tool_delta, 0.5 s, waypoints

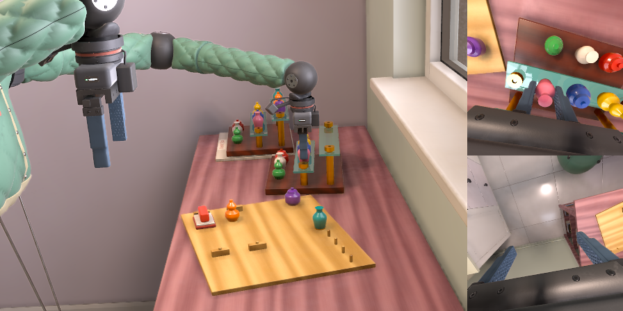R -194 283 944, 0 100 0, 4 0 100, 110. L 150 607 1828, 0 100 0, 9 0 100, 33. Base. Camera 1463, -2 31 95, 100 7 0

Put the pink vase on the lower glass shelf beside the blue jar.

R500500500500500500500 L501499500500500501512 B500500500
